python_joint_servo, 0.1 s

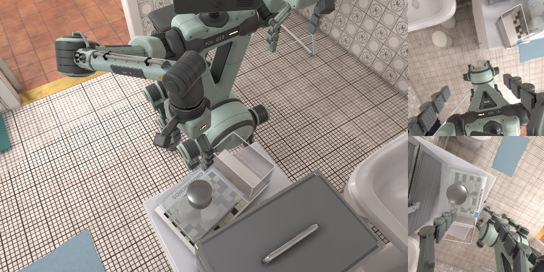R joints -32 131 57 82 123 -109 105, 504 -334 1063, 0 0 -100, -97 -22 0, 90. L joints 158 13 -115 75 -26 105 -125, 407 15 1161, 0 0 -100, 0 -100 0, 116. Torso joints 225. Camera 835 -491 1671, -48 28 -83, 51 86 -1
right.servo_j([-0.554, 2.293, 0.999, 1.423, 2.152, -1.910, 1.829])
right.gripper.move(0.090)
left.servo_j([2.759, 0.225, -2.016, 1.307, -0.456, 1.833, -2.180])
left.gripper.move(0.116)
torso.move(0.225)

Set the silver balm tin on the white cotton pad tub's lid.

finish()
